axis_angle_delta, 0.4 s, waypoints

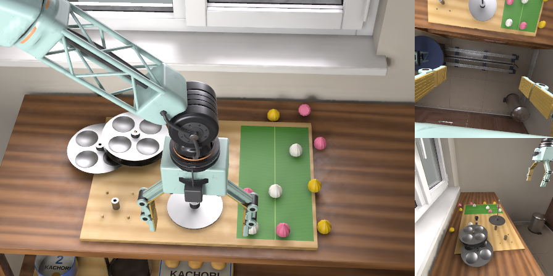R 127 -753 340, 0 0 -100, 0 -100 0, 176. Base. Camera -662 -857 1509, 66 7 -75, 8 -100 -2

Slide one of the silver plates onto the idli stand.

position: 2.0 0.4 -0.3; rotation: 0.00 0.01 -1.00 2.0; gripper: 13.6
